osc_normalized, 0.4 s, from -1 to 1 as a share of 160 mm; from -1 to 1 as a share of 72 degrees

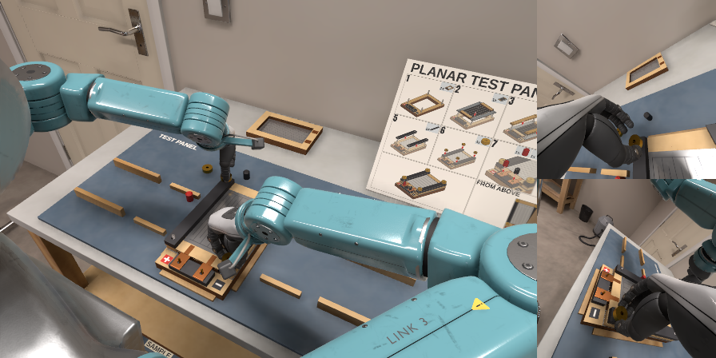R 388 -68 67, 0 -1 -100, 39 92 -1, 15, tips 13 32 124, 24 64 125, 6 59 124. L 572 57 84, 0 0 -100, -87 -50 0, 31, tips 15 -24 124, 24 -70 125, 6 -70 125. Base. Camera 64 -313 614, 66 35 -67, 47 -88 0

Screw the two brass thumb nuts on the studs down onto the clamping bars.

[0.001, 0.001, 0.000, 0.001, 0.000, -0.539, 0.99, 0.002, -0.006, 0.003, 0.000, 0.000, 0.000, 0.000, 0.000, 0.000, 0.008, 0.004, -0.009, -0.002, 0.001, 0.487, 0.34, 0.000, 0.000, 0.000, 0.000, 0.000, 0.000, 0.000, 0.000, 0.000, 0.000, 0.000, 0.000]
